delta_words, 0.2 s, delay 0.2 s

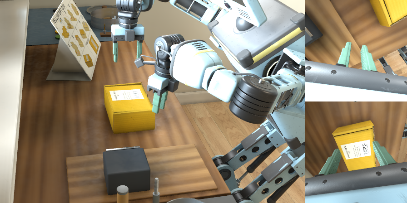R -79 632 1481, -3 100 -7, 97 4 25, 74. L 35 671 1191, -13 99 5, 52 2 85, 24. Base. Camera 823, 1 48 88, 100 -2 0

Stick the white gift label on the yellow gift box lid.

R left 1 up 20 away 26 tipnear 1 L right 0 B500500500
